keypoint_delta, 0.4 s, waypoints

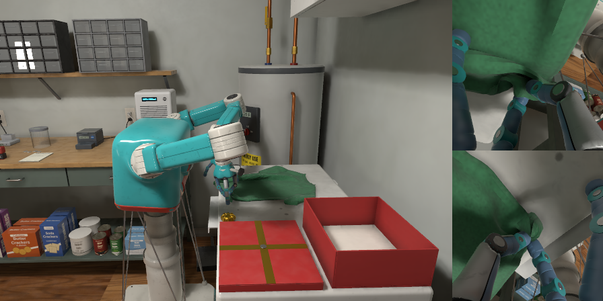R -2 498 1066, 11 99 0, -99 11 -1, 0, tips 0 -5 123, 76 0 121, 0 7 126, -75 0 122. L -31 503 1249, 0 99 17, -32 16 -93, 0, tips 0 7 123, 75 0 122, 0 -5 127, -75 0 122. Base. Camera 529, 0 29 96, 100 2 0

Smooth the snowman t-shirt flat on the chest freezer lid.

R501498499504500500495501500t500535464m500454437r499500500 L500491508505501494499501496t500464465i500500500m500549434r500500500 B500500500
